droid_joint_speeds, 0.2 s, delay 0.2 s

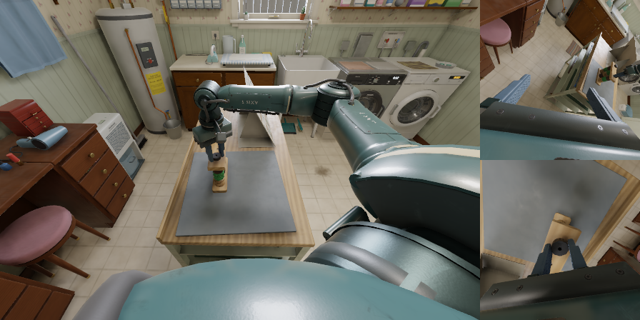R joints 84 42 -87 91 -95 89 -135, 505 -206 175, 1 0 -100, -7 100 0, 31. L joints -14 55 58 123 -83 93 9, 355 413 347, 65 -41 -64, -23 -91 35, 110. Torso joints 480. Base. Head -32 44. Camera 98 -44 571, 61 -38 -70, -54 -84 0

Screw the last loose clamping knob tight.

[-0.02, -0.02, -0.02, -0.01, -0.03, -0.02, 2.09, 0.76, -0.02, -0.04, -0.01, 0.01, -0.02, -0.01, -0.03, 0.00, 0.014, 0.000, 0.000, 0.00, 0.00, 0.00]
